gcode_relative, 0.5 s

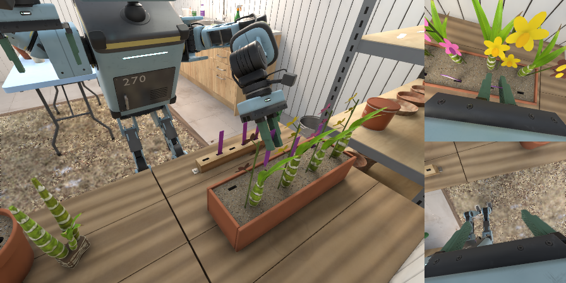R 325 -285 354, 0 0 -100, 0 -100 0, 110. L 734 114 197, 59 -1 -81, -2 -100 -1, 17. Base. Camera 980 -227 501, -67 43 -60, 54 84 0

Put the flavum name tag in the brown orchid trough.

T2 G91 G1 X0.0 Y-0.5 Z-7.9 A0.0 B0.0 C0.0 S14.3
